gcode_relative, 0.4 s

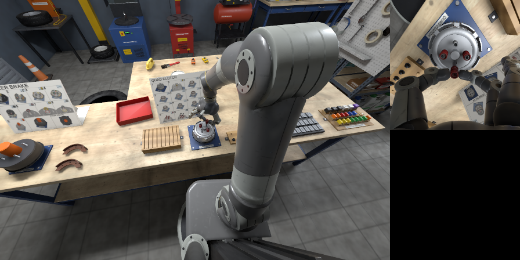R 511 61 124, 0 -1 -100, 61 79 0, 15, tips 0 -22 158, 30 106 171, 0 17 159, -30 105 170. Camera 13 153 746, 58 -2 -82, -4 -100 0

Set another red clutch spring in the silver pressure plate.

G91 G1 X-0.6 Y0.1 Z-4.5 A0.0 B0.0 C0.0 S0.4
